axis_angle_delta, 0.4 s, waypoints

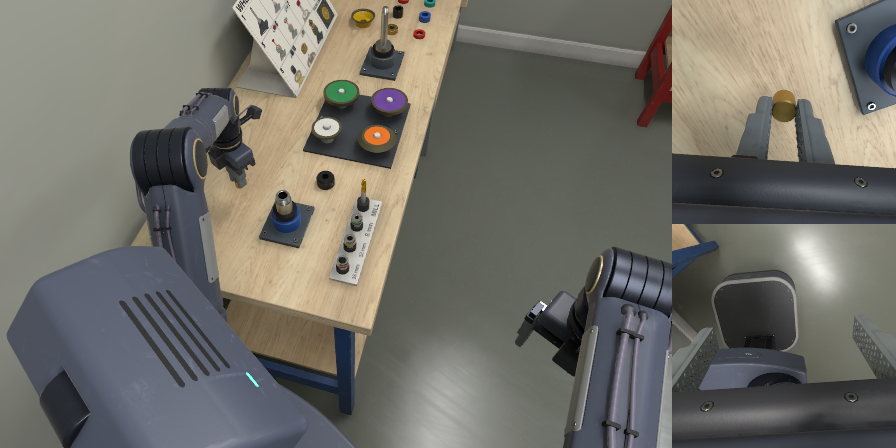R 401 -194 327, 0 0 -100, 0 -100 0, 110. L 402 569 100, 0 0 -100, 0 -100 0, 19. Base. Camera 15 -172 1030, 40 42 -81, 71 -71 -3

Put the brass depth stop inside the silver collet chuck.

right position: 0.0 0.0 0.0; rotation: 0.76 -0.65 0.02 0.1
left position: 2.8 -8.5 5.0; rotation: -0.05 0.99 0.12 0.2; gripper: 1.1
base: 0.0 0.0 0.0
